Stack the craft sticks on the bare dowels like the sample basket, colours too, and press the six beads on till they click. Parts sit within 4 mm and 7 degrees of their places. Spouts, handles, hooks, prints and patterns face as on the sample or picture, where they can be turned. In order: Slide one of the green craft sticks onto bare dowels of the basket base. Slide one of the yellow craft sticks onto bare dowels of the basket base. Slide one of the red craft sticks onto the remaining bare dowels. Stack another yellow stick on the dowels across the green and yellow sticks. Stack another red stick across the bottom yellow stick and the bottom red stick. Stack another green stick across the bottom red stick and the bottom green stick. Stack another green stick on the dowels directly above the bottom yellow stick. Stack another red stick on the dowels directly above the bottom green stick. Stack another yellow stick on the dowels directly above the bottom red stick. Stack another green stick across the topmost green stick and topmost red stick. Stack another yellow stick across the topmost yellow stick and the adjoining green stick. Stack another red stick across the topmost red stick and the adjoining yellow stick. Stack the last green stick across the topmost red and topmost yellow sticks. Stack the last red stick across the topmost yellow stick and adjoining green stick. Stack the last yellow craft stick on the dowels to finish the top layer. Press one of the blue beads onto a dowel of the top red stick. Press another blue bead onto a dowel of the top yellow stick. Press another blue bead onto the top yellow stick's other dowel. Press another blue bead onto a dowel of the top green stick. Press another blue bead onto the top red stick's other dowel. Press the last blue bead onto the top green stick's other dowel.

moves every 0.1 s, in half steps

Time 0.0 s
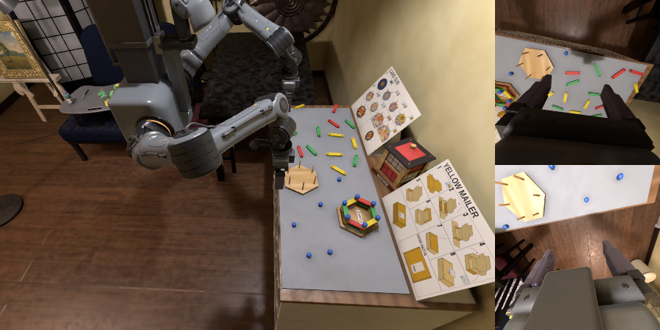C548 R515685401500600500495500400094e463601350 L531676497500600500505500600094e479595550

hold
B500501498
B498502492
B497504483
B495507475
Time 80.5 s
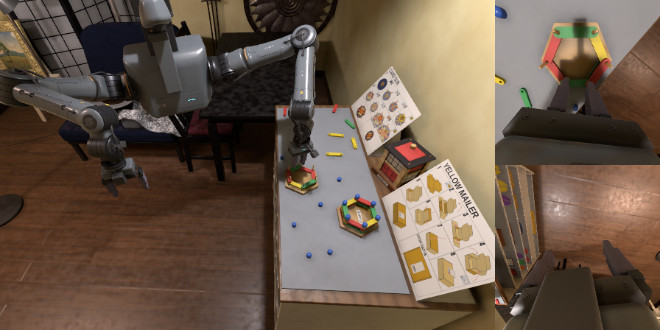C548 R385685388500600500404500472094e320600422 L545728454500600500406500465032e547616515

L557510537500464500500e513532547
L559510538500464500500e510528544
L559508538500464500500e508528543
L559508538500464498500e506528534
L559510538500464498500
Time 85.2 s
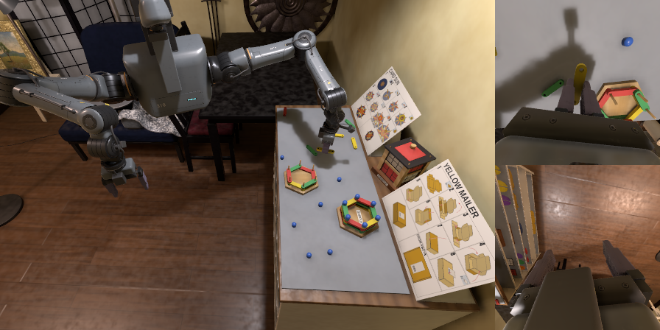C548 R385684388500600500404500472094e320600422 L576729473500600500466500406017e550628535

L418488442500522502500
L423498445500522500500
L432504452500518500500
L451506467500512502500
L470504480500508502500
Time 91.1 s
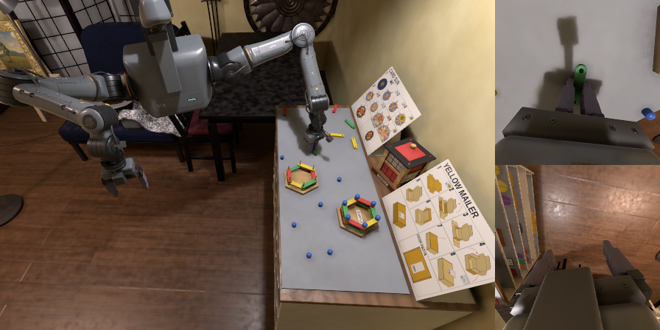C548 R385685388500600500404500472094e320600422 L568749495501600500413501451017e548623540

L500484500
L499468498500498500500
L493442486500490502500
L485428469500482502500
L474438440500478500500
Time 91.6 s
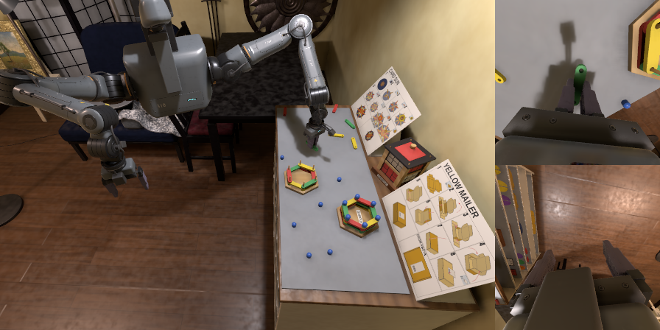C548 R385685388500600500404500472094e320600422 L565735490501600500418500443017e545615541

L463460416502478500500
L461476412502480500500
L463484416500482500500e521550466
L468486424500482500500e516530454
L469486426500484500500e505488433
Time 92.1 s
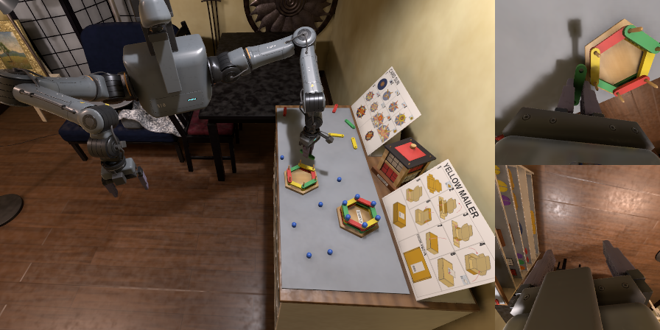C548 R385685388500600500404500472094e320600422 L555729467500600501430501428017e549624533

L468484422498484501500e494460420
L464486413498484501500
L458490407498482500500
L456498404498480500500
L459504409500480502500
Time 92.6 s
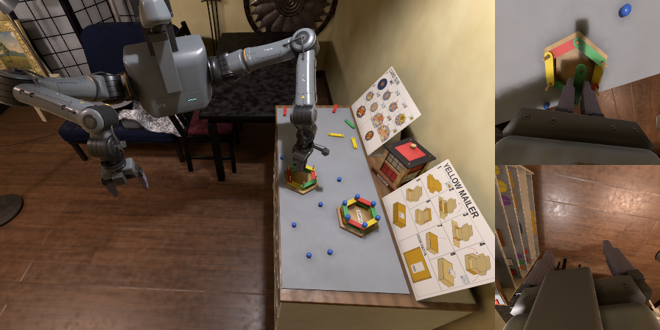C548 R385685388500600500404500472094e320600422 L544727443500600500444500417017e545616507

L468506430500486502500
L479506453498490500500
L489504479
hold
hold
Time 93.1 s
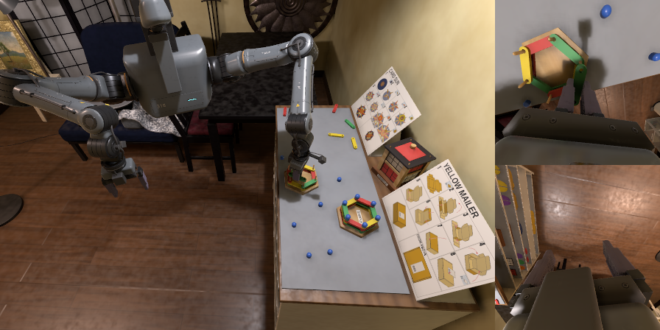C548 R385685388500600500404500471094e320600422 L540728434500600500449500414017e542615496

hold
hold
L502506499
L504512499
L502516500
L500518500
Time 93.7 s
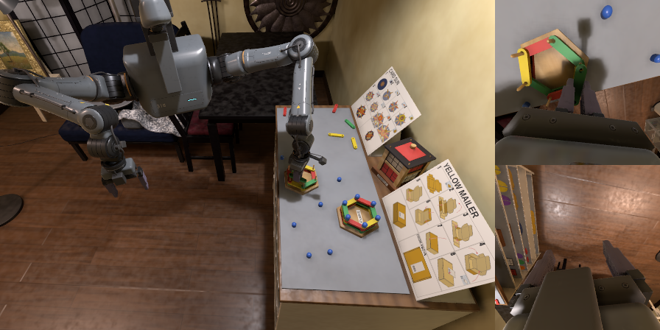C548 R385685388500600500404500472094e320600422 L541731434500600500449500414017e542616495

L500526500
L500534500
L500532500
L500520500
L500510500
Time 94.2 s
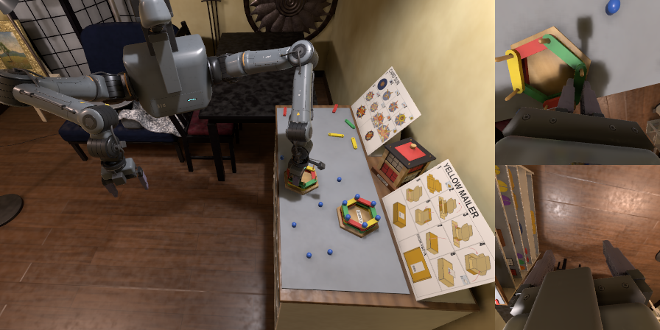C548 R385685388500600500404500472094e320600422 L541738434500600500449500414017e542620492

hold
L500500500
hold
L500500500500500500515
hold
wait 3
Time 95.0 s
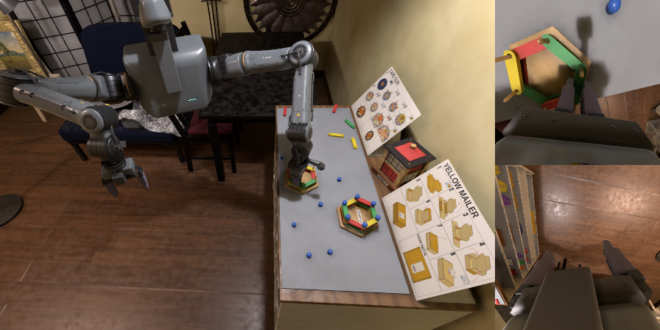C548 R385685388500600500404500472094e320600422 L541738434500600500449500414024e542620492

hold
L500496500
L500486500
L501472502
L511452513500496500500
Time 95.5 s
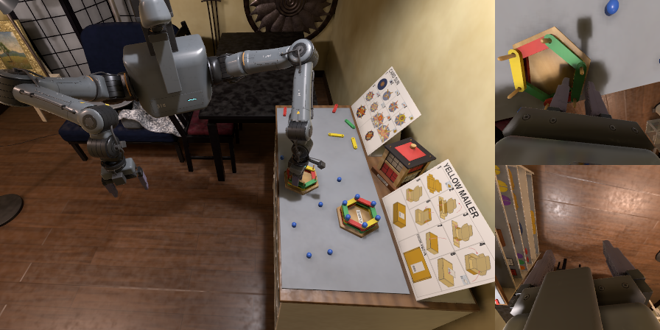C548 R385685388500600500404500472094e320600422 L541736434500600500449500414032e542618493

L523440531502494500500
L540462555502492500500
L555492574500492500500
L561508586500492500500
L560510588500492498500e522534592
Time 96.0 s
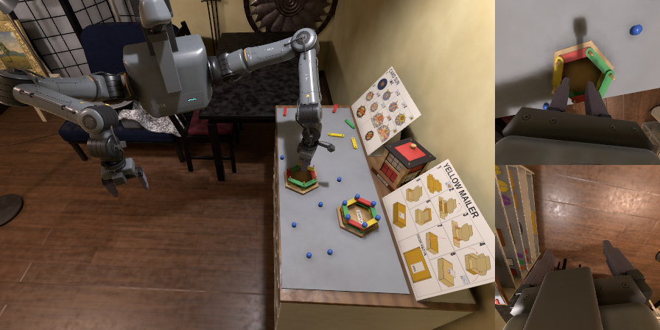C548 R385685388500600500404500471094e320600422 L553728450500600500455500411032e547618513

L561508586500492498500
L561508584500492500500
L560510581502492500500e502530573
L555510582502492500500e494502556
L559508583500492500500e487476542
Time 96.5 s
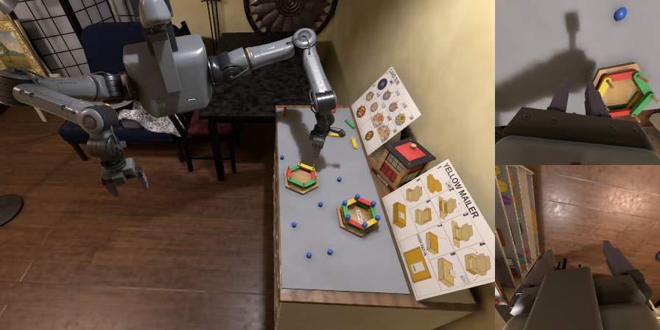C548 R385685388500600500404500472094e320600422 L567730471500600500461500408032e549626535

L561508584500492498500
L562508588500490498500
L560508588500490500500
L563508586500492500500
L561510584502492500500
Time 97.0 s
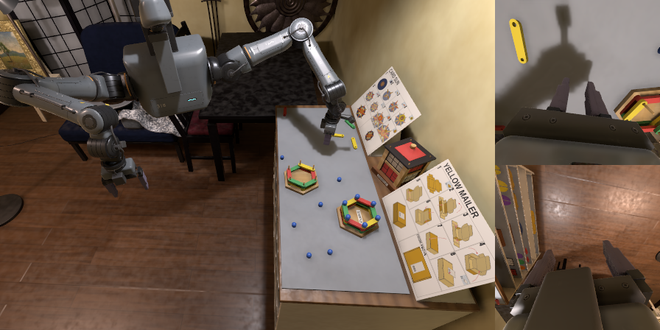C548 R385685388500600500404500472094e320600422 L586733496500600500470499405032e546618542

L561510584500492500500
L559512583500492500500
L556520580500492498500
L550528571500492498500
L537526551500494500500
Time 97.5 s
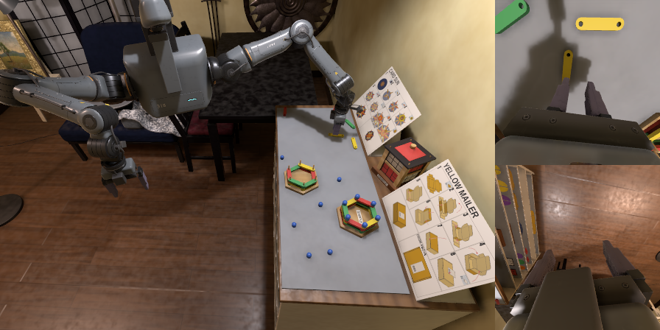C548 R385685388500600500404500471094e320600422 L601737517500600500477500403032e546622544

L521520530500496500500
L511512515
hold
hold
hold
L499508498
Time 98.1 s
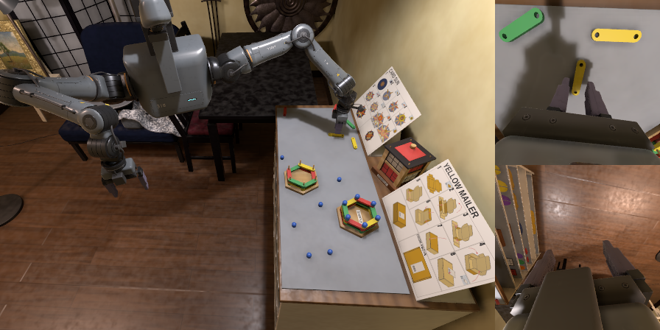C548 R385685388500600500404500472094e320600422 L605740523500600500479500402032e547624544

L499518498
L499530498
L500534498500500498500
L500528500
L500518500
